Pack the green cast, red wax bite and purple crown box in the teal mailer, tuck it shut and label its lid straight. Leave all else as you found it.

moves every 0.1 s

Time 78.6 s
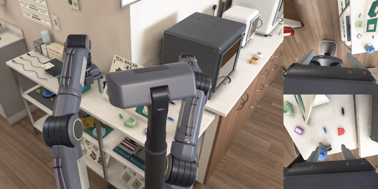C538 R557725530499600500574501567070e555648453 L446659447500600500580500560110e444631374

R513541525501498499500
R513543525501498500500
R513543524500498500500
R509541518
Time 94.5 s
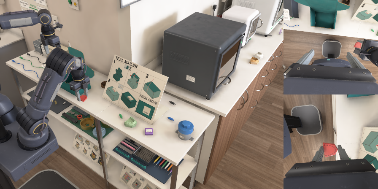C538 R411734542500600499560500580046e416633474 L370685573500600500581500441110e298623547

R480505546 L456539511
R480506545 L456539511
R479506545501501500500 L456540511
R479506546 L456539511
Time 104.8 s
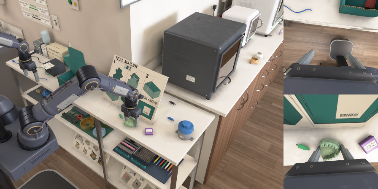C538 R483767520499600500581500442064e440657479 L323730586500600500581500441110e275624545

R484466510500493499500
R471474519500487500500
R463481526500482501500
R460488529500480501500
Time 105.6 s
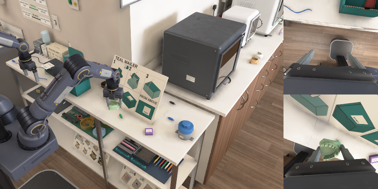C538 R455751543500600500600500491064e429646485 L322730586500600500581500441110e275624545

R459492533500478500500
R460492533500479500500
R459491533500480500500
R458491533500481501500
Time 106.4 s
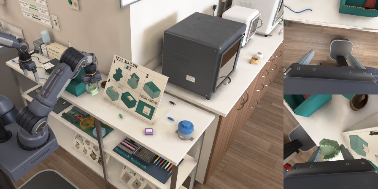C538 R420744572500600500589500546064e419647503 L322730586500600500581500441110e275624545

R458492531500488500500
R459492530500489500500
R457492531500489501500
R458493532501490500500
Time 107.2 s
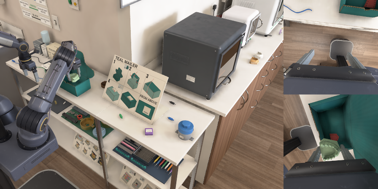C538 R386739599500600500571500570064e401659528 L322730586500600500581500441110e275624545

R462503538501491500500
R468505536501492500500
R481503522501495500500
hold
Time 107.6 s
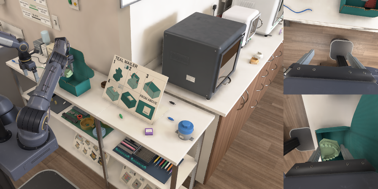C538 R370741616500600499562501579064e386672539 L322730586500600500581500441110e275624545

R501498499
hold
hold
hold
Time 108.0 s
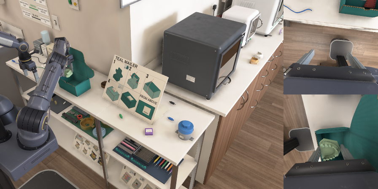C538 R371741616500600500562500579064e387672539 L322730586500600500581500441110e275624545

R501499498
R502499497
hold
hold
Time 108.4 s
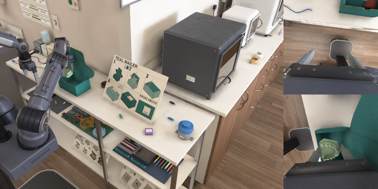C538 R371741615500600500562500579064e387671539 L322730586500600500581500441110e275624545

hold
R503514503
R506529507499499500500
R505537506
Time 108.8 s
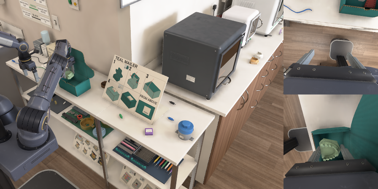C538 R372748617500600499561501579064e386677541 L322730586500600500581500441110e275624545

R502536502
R501535498
R500534498
R500525498
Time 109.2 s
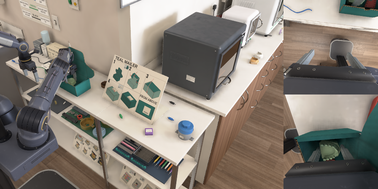C538 R373763618500600499561501579064e386685544 L322730586500600500581500441110e275624545

R500513499501500500510
R500504499
hold
hold
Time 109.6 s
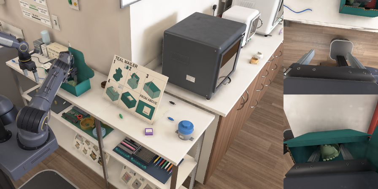C538 R373767618500600500561500579064e386686544 L322730586500600500581500441110e275624545

hold
hold
hold
hold
R500477498
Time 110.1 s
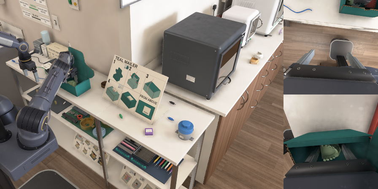C538 R373767618500600499561500579074e386686544 L322730586500600500581500441110e275624545

R500456499
R500447499
R502452496500501500493
R510461486500502500500e515475488
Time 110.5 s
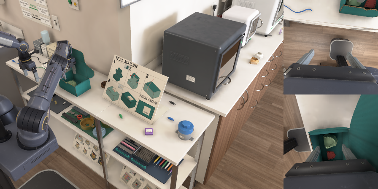C538 R373745617500600500562500579074e386676541 L322730586500600500581500441110e275624545

R519473473499503500500e529469480
R528487464500505501500e535465474
R532497459500506501500e536468470
R536501457499507500500
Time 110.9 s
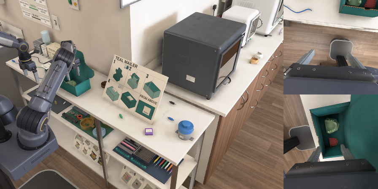C538 R385741601500600500568500574067e401661530 L322730586500600500581500441110e275624545

R537500460499507500500
R539500463500507500500
R541501464500507500500
R541501465499508500500
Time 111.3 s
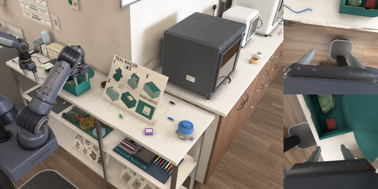C538 R403742586500600500575500566067e412652516 L322730586500600500581500441110e275624545

R543500466499508500500
R542500467500507500500
R543500468500507500500
R543501468500508500500
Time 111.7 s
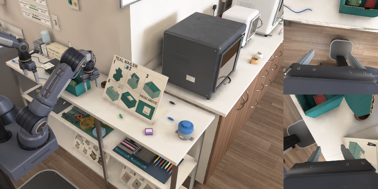C538 R422742571500600500583500556067e420648503 L322730586500600500581500441110e275624545

R544501468500508500500
R542501468500507500500
R543502467499507500500
R544502467499507500500e514501476
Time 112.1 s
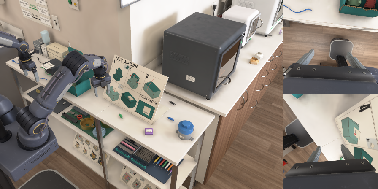C538 R440743557499600499588501547067e426646492 L322730586500600500581500441110e275624545

R543502468500507500500
R541502468500506500500
R542502467500506499500
R542502466500507499500
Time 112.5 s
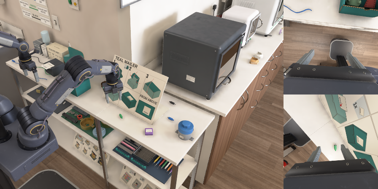C538 R457744545500600500592500539067e430647482 L322730586500600500581500441110e275624545

R541503467500507500500
R541503467500507500500
R541503466500507500500
R542503465500507499500
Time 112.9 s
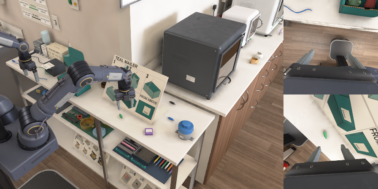C538 R477746529499600500596501528067e434649475 L322730586500600500581500441110e275624545

R541503466500507499500
R540503467500507500500
R541503465500508500500
R540502466500509500500
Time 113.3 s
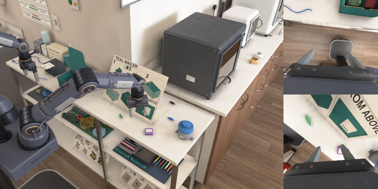C538 R495747514499600500599501517067e439654470 L323730586500600500581500441110e275624545

R540503467499510499500
R536510472500510499500
R529518478500509499500
R516529487500506500500
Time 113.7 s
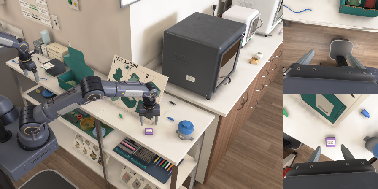C538 R510753503500600500600500503067e446663469 L323730586500600500581500441110e275624545

R504533497
R499523499
hold
R498499500500500499500
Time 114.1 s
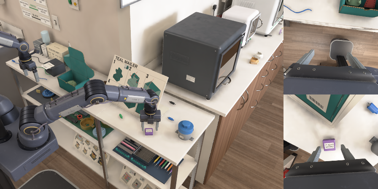C538 R510762502499600500600501502067e448669469 L323730586500600500581500441110e275624545

hold
hold
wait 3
R498498501
hold
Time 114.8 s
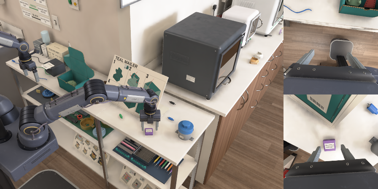C538 R510761503500600500600500502067e448668469 L323730586500600500581500441110e275624545

hold
hold
R497509499
R496517500
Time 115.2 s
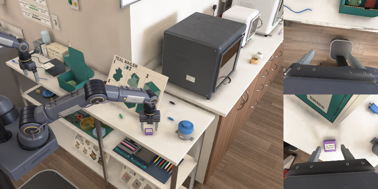C538 R509764503500600500600500502067e448669470 L322730586500600500581500441110e275624545

R497517500
R499509500
R499503499e502504497
hold
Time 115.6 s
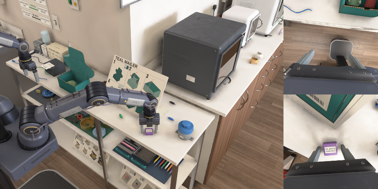C538 R509768503500600500600500502067e449671469 L323730586500600500581500441110e275624545

hold
R499499500500500499460
R499499500500500499460
R499499500500500500460
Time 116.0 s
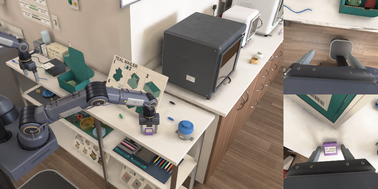C538 R509768503500600500600500502067e449671469 L323730586500600500581500441110e275624545

hold
hold
R499499500500500500460
R499499500500500500460
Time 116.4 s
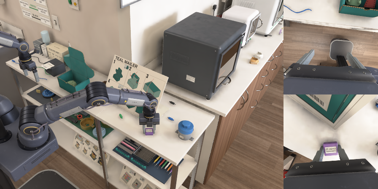C538 R509768503500600500600500502044e449671469 L323730586500600500581500441110e275624545

R499499499500500500490
R499499499500500500490
R499499499500500500490
R499499500
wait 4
R498483500
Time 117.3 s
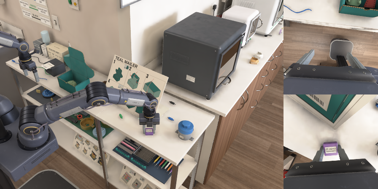C538 R509768503500600499600500502044e449671469 L323730586500600500581500441110e275624545

R496469502
R486468511501497499500
R473477520500493500500
R464484528500490500500
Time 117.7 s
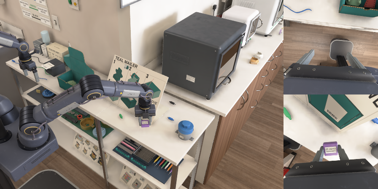C538 R502756509500600500600500509044e445662469 L323730586500600500581500441110e275624545

R460491531500489500500
R458493533500489500500
R459494533500490501500
R458494533500490501500
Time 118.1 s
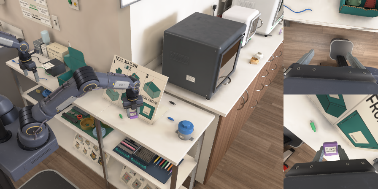C538 R484754524500600500597500525044e439654473 L322730586500600500581500441110e275624545

R458494532500490500500
R458492532500490500500
R458493531500491500500
R457493532500491500500
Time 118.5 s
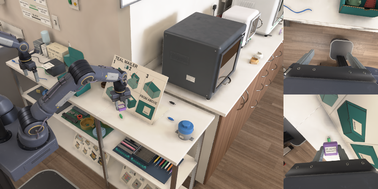C538 R466751538500600500592500538044e434650479 L322730586500600500581500441110e275624545

R457492532500492500500
R457491532500492501500
R457492531500492501500e493499516
R457492531500492500500
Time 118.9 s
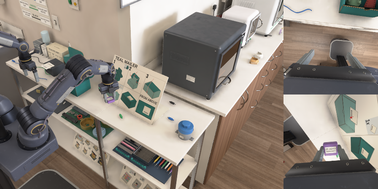C538 R450748550500600500588500548044e430648487 L322730586500600500581500441110e275624545

R458492529501493500500
R456491531501493500500
R458492530500493500500
R459492530500493500500
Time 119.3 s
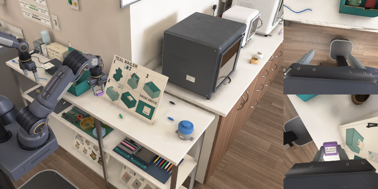C538 R430744566500600500581500559044e425647496 L322730586500600500581500441110e275624545

R459492530500493501500
R458493531500493500500
R458494531501493500500
R458495532501493500500
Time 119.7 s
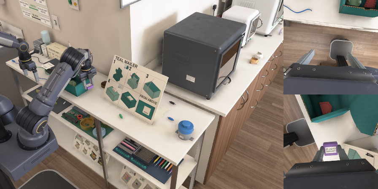C538 R412742580500600500574500567044e418649507 L322730586500600500581500441110e275624545

R459496532500493500500
R459497534500493500500
R460498534501492500500
R461500534501491500500
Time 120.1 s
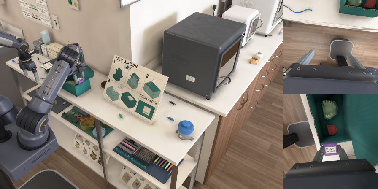C538 R394741595500600500566500575044e409655521 L322730586500600500581500441110e275624545

R465501531500492500500
R478501519
R492500506501498500500
hold
